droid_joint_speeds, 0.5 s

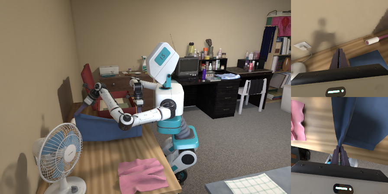R joints 105 -7 -78 98 -74 89 -92, 264 139 150, -4 13 -99, 32 -94 -14, 6. L joints 87 37 -54 84 50 -92 40, 681 277 261, 70 8 -71, 12 -99 0, 4. Torso joints 205. Base. Camera 85 1379 783, 10 -94 -34, -100 -10 -2

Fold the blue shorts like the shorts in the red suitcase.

[-0.05, 0.08, -0.01, 0.08, -0.02, -0.04, 0.00, 0.97, -0.03, -0.04, -0.01, 0.01, -0.02, 0.03, 0.02, 0.95, 0.000, 0.000, 0.000, 0.000]
